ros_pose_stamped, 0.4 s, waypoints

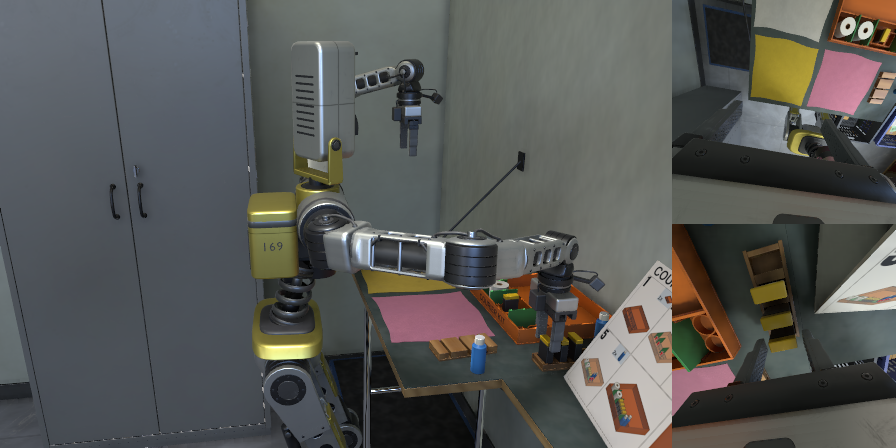R 509 -261 64, 0 0 -100, 5 -100 0, 50. L 310 258 388, 0 0 -100, 0 -100 0, 110. Base. Camera -30 -1273 674, 8 95 -31, 100 -9 -1
right_pose: {position: {x: 0.5093, y: -0.2613, z: 0.0640}, orientation: {x: 1.000, y: 0.025, z: 0.000, w: 0.000}}
right_gripper: {position: 0.0496}
left_pose: {position: {x: 0.3103, y: 0.2579, z: 0.3878}, orientation: {x: 1.000, y: 0.000, z: 0.000, w: 0.000}}
left_gripper: {position: 0.1100}
base: {forward: 0.0000, left: 0.0000, turn_left: 0.000}

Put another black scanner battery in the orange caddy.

right_pose: {position: {x: 0.5096, y: -0.2609, z: 0.0571}, orientation: {x: 1.000, y: 0.025, z: 0.001, w: 0.000}}
left_pose: {position: {x: 0.3104, y: 0.2580, z: 0.3877}, orientation: {x: 1.000, y: 0.000, z: 0.000, w: 0.000}}
base: {forward: 0.0000, left: -0.0001, turn_left: 0.000}
